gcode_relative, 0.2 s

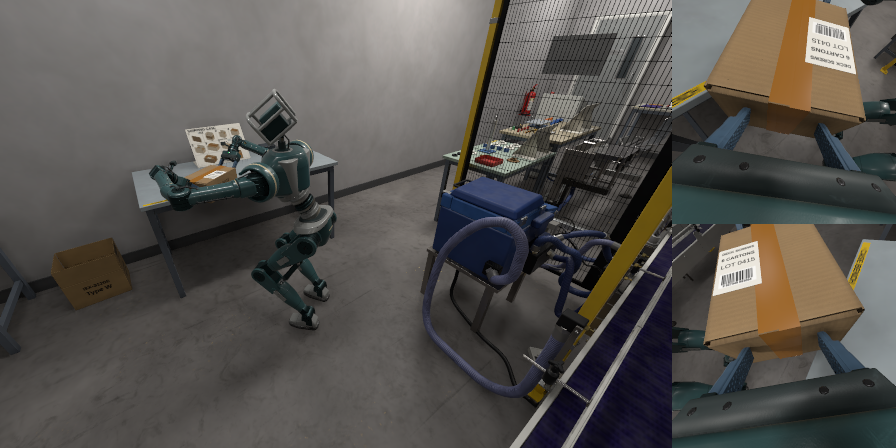R 529 -147 893, 1 75 -66, 100 -1 0, 90. L 530 150 892, 0 -75 -66, -100 1 0, 90. Base. Camera -664 1234 1503, 27 -81 -51, -95 -32 0

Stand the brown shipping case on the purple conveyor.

T1 G91 G1 X0.0 Y0.0 Z0.0 A0.0 B0.0 C0.0 S90.0
T2 G91 G1 X0.0 Y0.0 Z0.0 A0.0 B0.0 C0.0 S89.5
M100 (base) -7.2 3.8 1.0
